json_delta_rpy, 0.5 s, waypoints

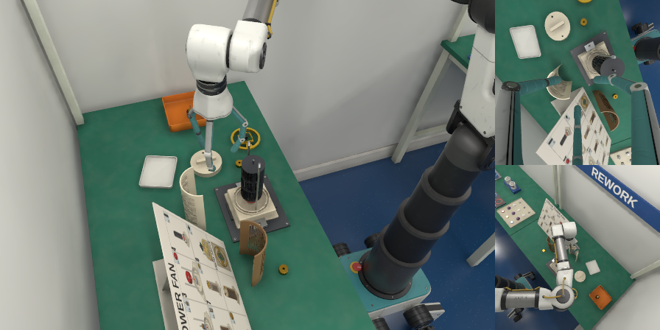R 573 -180 259, -1 1 -100, -56 83 1, 71, tips 0 -42 199, 36 21 199, -36 21 199. Base. Camera 701 428 979, -20 -60 -78, -96 29 3

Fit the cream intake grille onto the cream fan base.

{"arm": {"position": {"x": 86.3, "y": 3.0, "z": -37.1}, "rotation": {"roll": -0.1, "pitch": -0.8, "yaw": 53.7}, "thumb": {"thumb_x": 0.0, "thumb_y": -0.2, "thumb_z": 0.0}, "index": {"index_x": 0.3, "index_y": 0.2, "index_z": 0.0}, "middle": {"middle_x": -0.3, "middle_y": 0.1, "middle_z": 0.0}}, "base": {"forward": 0.1, "left": 0.1, "turn_left": 0.0}}
